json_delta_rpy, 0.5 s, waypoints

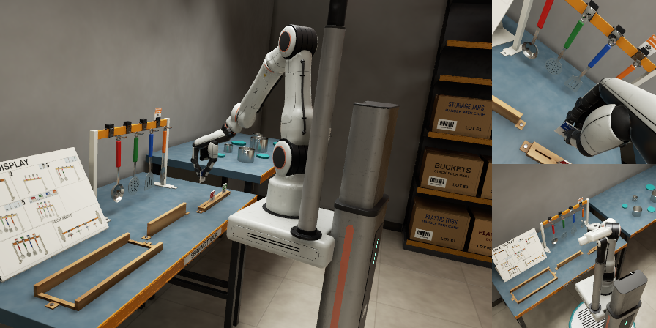R 508 -162 154, 4 1 -100, 99 15 4, 0, tips 21 57 176, 34 75 178, 9 75 178, -14 58 81, -31 59 73. Base. Camera -397 1226 595, 44 -87 -23, -87 -47 10

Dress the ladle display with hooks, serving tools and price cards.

{"arm": {"position": {"x": 60.5, "y": 17.5, "z": 85.4}, "rotation": {"roll": 0.1, "pitch": 0.9, "yaw": 0.0}, "thumb": {"thumb_x": 1.0, "thumb_y": 14.0, "thumb_z": -4.0}, "index": {"index_x": -2.4, "index_y": -7.4, "index_z": -2.5}, "middle": {"middle_x": -0.8, "middle_y": -6.3, "middle_z": -3.0}, "ring": {"ring_x": -0.9, "ring_y": 3.4, "ring_z": -1.9}, "little": {"little_x": 0.0, "little_y": 1.0, "little_z": -1.0}}, "base": {"forward": -0.3, "left": 0.2, "turn_left": 0.0}}
